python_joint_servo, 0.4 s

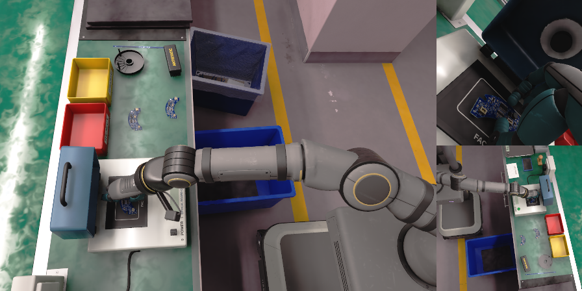R joints -56 77 48 39 -42 32 -9, 222 666 55, 0 14 -99, 0 99 14, 11, tips 14 22 90, 14 55 92, 5 37 56. Torso joints 472. Camera 48 527 745, 40 -11 -91, -7 -99 9
arm.servo_j([-0.983, 1.352, 0.843, 0.673, -0.732, 0.555, -0.160])
arm.gripper.move(0.011)
arm.move_thumb(0.014, 0.022, 0.090)
arm.move_index(0.014, 0.055, 0.092)
arm.move_middle(0.005, 0.037, 0.056)
torso.move(0.472)

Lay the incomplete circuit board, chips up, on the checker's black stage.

arm.servo_j([-0.983, 1.359, 0.842, 0.671, -0.732, 0.549, -0.164])
arm.gripper.move(0.009)
arm.move_thumb(0.015, 0.023, 0.090)
arm.move_index(0.015, 0.052, 0.091)
arm.move_middle(0.005, 0.037, 0.057)
